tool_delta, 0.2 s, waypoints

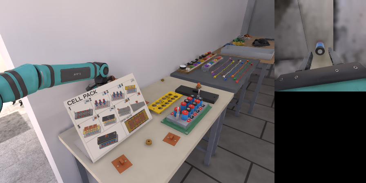R -228 521 849, -1 100 0, -81 0 58, 52. Base. Camera 605, -2 46 89, 100 5 0

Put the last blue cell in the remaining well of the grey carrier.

R501500521500500500500
